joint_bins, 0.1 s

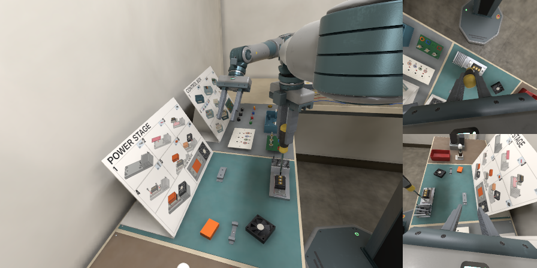R joints 54 62 -59 112 -94 56 -18, 612 -248 183, 32 56 -77, 87 -50 0, 48. L joints 93 7 -100 113 -91 80 -56, 446 -67 185, 0 1 -100, -32 95 1, 29. Torso joints 833. Camera 679 486 556, 5 -86 -51, -99 1 -10

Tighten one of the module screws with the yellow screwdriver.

127 128 128 128 128 127 128 95 127 128 127 128 127 128 171 36 130
